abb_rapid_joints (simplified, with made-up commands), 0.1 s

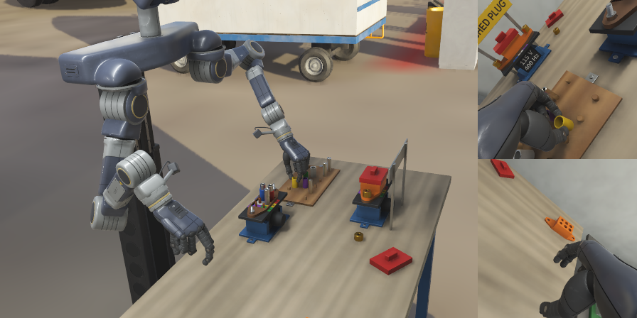R joints 90 25 -51 116 40 -95 -19, 383 -392 1007, 0 0 -100, 100 1 0, 69, tips 15 5 125, 24 88 126, 6 89 126, -10 40 66, -21 39 60. L joints 88 82 -134 117 27 -24 45, 358 271 895, 0 0 -100, -93 37 0, 7, tips 15 -31 124, 16 -63 125, 7 -43 73, -10 -40 65, -21 -39 59. Torso joints 667. Base. Camera 992 -1176 1668, -47 79 -40, 87 48 -7
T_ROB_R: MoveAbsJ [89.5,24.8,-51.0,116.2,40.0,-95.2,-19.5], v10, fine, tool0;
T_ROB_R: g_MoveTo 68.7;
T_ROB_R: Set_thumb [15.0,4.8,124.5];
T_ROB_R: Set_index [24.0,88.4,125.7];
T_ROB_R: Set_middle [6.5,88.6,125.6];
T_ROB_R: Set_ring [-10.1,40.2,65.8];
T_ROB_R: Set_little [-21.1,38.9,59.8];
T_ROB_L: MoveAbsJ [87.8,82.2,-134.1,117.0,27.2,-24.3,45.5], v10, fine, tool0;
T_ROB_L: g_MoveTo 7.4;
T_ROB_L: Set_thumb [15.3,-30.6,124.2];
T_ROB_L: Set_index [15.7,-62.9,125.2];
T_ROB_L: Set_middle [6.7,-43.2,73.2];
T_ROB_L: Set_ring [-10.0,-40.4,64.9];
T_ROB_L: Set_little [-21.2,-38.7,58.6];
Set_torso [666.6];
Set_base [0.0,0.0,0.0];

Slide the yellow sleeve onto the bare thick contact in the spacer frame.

T_ROB_R: g_MoveTo 69.4;
T_ROB_R: Set_thumb [14.9,4.7,124.6];
T_ROB_R: Set_index [24.0,88.6,125.7];
T_ROB_R: Set_middle [6.4,88.8,125.7];
T_ROB_R: Set_ring [-10.2,40.2,65.8];
T_ROB_R: Set_little [-21.5,38.9,60.0];
T_ROB_L: MoveAbsJ [87.8,82.8,-134.0,117.3,27.5,-24.3,45.6], v30, fine, tool0;
T_ROB_L: g_MoveTo 0.0;
T_ROB_L: Set_thumb [16.3,-40.6,121.2];
T_ROB_L: Set_index [16.7,-53.9,122.2];
T_ROB_L: Set_middle [6.7,-43.2,70.2];
T_ROB_L: Set_ring [-10.0,-40.5,62.7];
T_ROB_L: Set_little [-20.1,-38.7,56.6];
Set_base [0.0,0.1,0.0];
